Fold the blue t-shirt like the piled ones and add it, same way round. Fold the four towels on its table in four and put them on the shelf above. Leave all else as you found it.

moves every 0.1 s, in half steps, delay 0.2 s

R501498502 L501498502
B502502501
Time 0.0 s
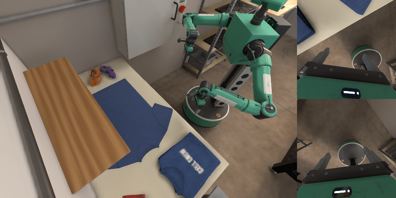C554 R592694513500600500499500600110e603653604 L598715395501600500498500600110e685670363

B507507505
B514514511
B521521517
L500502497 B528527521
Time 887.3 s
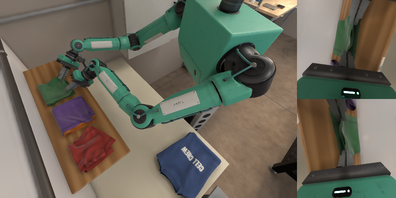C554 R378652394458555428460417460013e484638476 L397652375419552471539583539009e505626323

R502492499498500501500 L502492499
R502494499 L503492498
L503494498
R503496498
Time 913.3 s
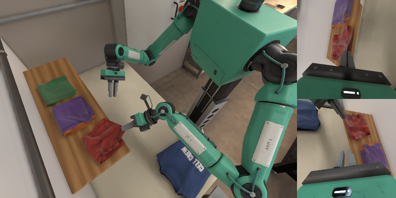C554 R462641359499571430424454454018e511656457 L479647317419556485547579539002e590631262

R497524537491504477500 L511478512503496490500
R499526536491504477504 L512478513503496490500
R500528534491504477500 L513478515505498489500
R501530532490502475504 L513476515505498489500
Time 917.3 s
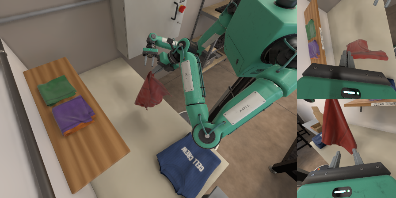C554 R516667456487541409401500514040e614665502 L518630399440579513580558517002e564625308

L498502497 B470502460
B480501473
B491501487
L498500497
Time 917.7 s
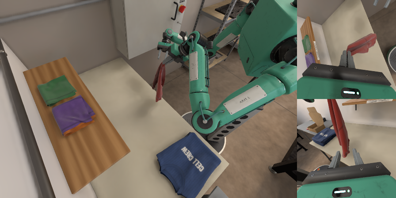C554 R536667471476541412403500526040e639665505 L531630414442579520581557508002e565625318

hold
hold
hold
hold
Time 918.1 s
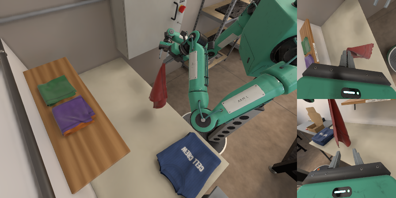C554 R535668471476541412404500527040e640665505 L530631414443579521582557507002e565625319

hold
hold
hold
hold
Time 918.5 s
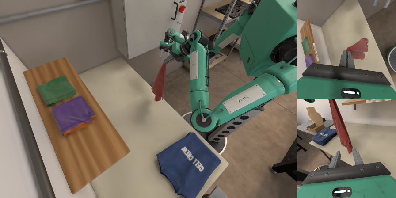C554 R537667471476541412404500527040e640665505 L531630414443579521582557507002e565625319

hold
hold
R504498499
hold
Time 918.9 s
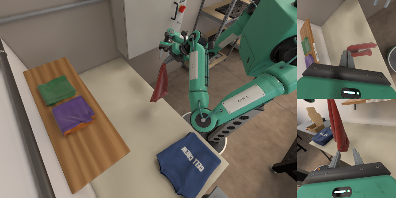C554 R536668471476541412404500527040e640665505 L531630414443579521582557507002e565625319

hold
hold
hold
hold
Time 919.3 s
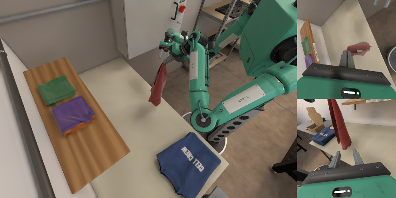C554 R536668471476541412404500527040e640665505 L531630414443579521582557507002e565625319

hold
hold
hold
hold
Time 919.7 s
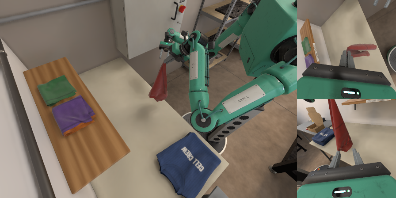C554 R536668471476541412404500527040e640665505 L531630414443579521582557507002e565625319

hold
hold
hold
hold
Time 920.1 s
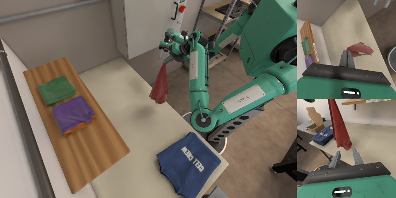C554 R536668471476541412404500527040e640665505 L531630414443579521582557507002e565625319

hold
hold
hold
hold
